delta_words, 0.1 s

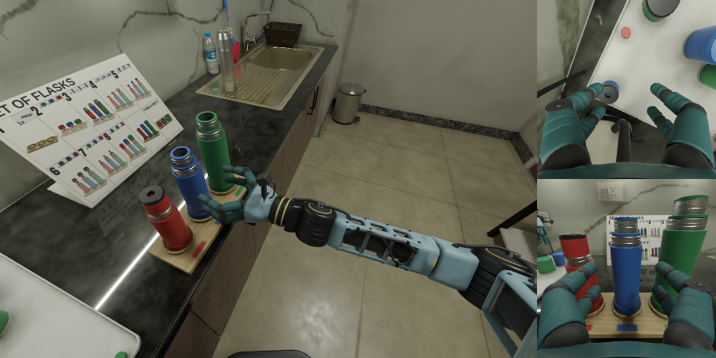R -111 369 311, -92 0 40, 40 0 92, 75, tips 19 -46 131, 19 45 131, -19 46 131, -19 -46 131. L -751 393 24, 2 100 0, 99 -2 16, 60, tips 19 39 131, 19 -38 131, -19 -39 131, -19 38 131. Base. Camera 1366, 0 74 68, 100 0 0

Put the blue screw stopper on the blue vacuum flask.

R right 0 open 1t500500500i500500500m500500500r500500500 L left 31 down 38 near 40 ccw 2 tipleft 1 open 1t500501500i500500500m500500500r500501500 B500500500
